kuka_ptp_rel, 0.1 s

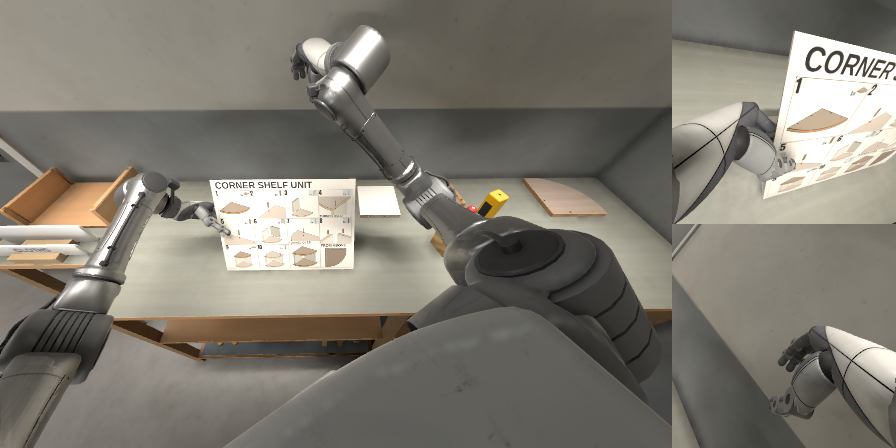R joints 39 39 -8 124 16 -83 31, 700 -313 471, 60 -5 -80, 80 5 60, 48, tips 13 18 134, 25 83 135, 7 82 135, -12 83 131. L joints 54 17 -32 63 76 -84 28, 678 9 128, -67 -41 -61, -73 46 50, 2, tips 16 -38 135, 25 -56 135, 6 -56 136, -12 -55 132. Torso joints 825. Base. Head -32 50. Camera 122 -42 698, 54 -34 -77, -53 -85 0

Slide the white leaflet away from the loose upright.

R: GRIP(48.3)
L: GRIP(2.4)
L: SET_thumb({thumb_x -0.4, thumb_y 1.0, thumb_z -0.6})
L: SET_index({index_x 0.1, index_y -2.2, index_z 0.4})
L: SET_middle({middle_x -0.2, middle_y -1.2, middle_z 0.2})
L: SET_ring({ring_x -0.1, ring_y -2.2, ring_z 0.3})
